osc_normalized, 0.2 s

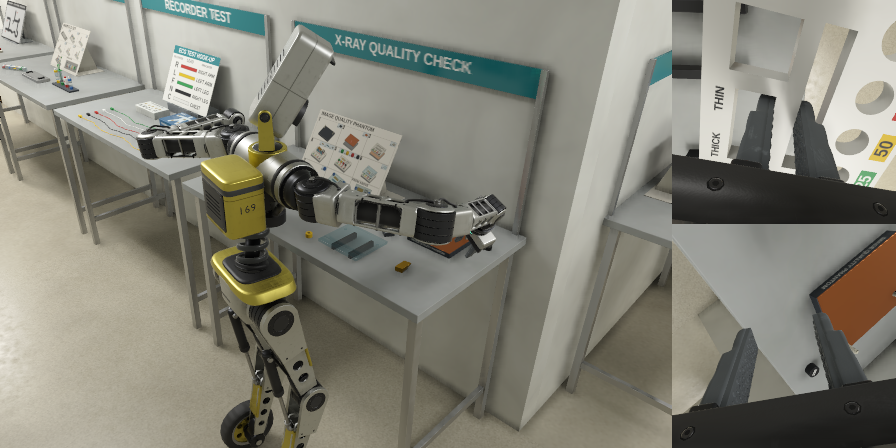R 498 -308 125, 17 50 -85, 0 86 50, 45. L 151 469 139, 0 0 -100, -100 0 0, 16. Base. Camera -583 -1265 984, 48 72 -49, 83 -55 0

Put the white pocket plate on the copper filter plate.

[0.000, 0.000, 0.000, 0.000, 0.000, 0.000, 0.19, 0.000, 0.000, 0.000, 0.000, 0.000, 0.000, 1.00, -0.282, 0.013, -0.180]
